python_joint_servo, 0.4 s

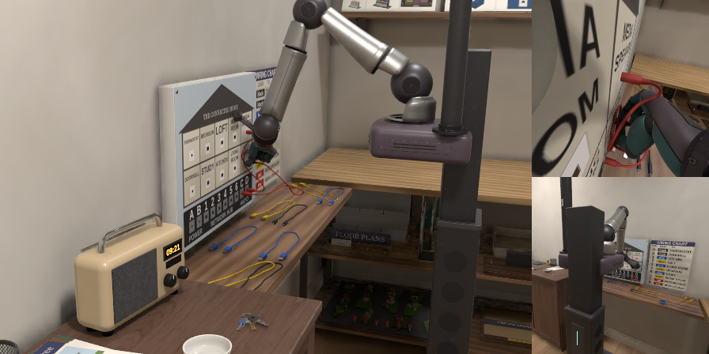R joints -6 56 7 104 87 -56 13, 566 -67 192, 49 -17 -86, -6 -99 16, 0, tips 14 35 106, 19 56 108, 7 45 62, -10 43 56, -22 42 51. Torso joints 865. Base. Camera -118 1757 624, 32 -92 -24, -94 -33 1
arm.servo_j([-0.099, 0.985, 0.115, 1.823, 1.511, -0.975, 0.230])
arm.gripper.move(0.000)
arm.move_thumb(0.014, 0.035, 0.106)
arm.move_index(0.019, 0.056, 0.108)
arm.move_middle(0.007, 0.045, 0.062)
arm.move_ring(-0.010, 0.043, 0.056)
arm.move_little(-0.022, 0.042, 0.051)
torso.move(0.865)
base.move(0.000, 0.000, 0.000)

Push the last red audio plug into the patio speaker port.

arm.servo_j([-0.100, 0.982, 0.116, 1.830, 1.504, -0.973, 0.236])
arm.gripper.move(0.003)
arm.move_thumb(0.017, 0.030, 0.107)
arm.move_index(0.018, 0.063, 0.107)
arm.move_middle(0.006, 0.044, 0.069)
arm.move_ring(-0.010, 0.041, 0.065)
arm.move_little(-0.021, 0.039, 0.058)
